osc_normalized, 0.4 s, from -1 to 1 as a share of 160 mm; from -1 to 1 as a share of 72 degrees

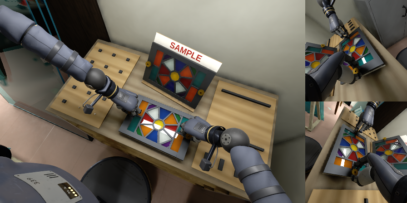R 466 -220 48, 0 0 -100, 17 99 0, 16, tips 15 30 124, 24 60 126, 6 62 126, -10 42 56, -22 41 51. L 422 40 46, 1 0 -100, -22 98 0, 13, tips 16 -31 125, 23 -56 124, 6 -63 125, -10 -43 56, -22 -42 51. Base. Camera 270 -195 708, 34 25 -91, 54 -84 -3

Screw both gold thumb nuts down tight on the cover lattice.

[-0.001, 0.003, 0.001, 0.002, -0.001, -0.084, 0.98, 0.000, 0.000, 0.000, 0.000, 0.000, 0.000, 0.000, 0.000, 0.000, 0.000, 0.000, 0.000, 0.000, 0.000, 0.000, -0.005, 0.000, 0.002, -0.001, 0.003, -0.107, 1.00, -0.007, 0.000, -0.002, 0.004, 0.000, 0.006, 0.000, 0.000, 0.000, 0.000, 0.000, 0.000, 0.000, 0.000, 0.000, 0.000, 0.000, 0.000]
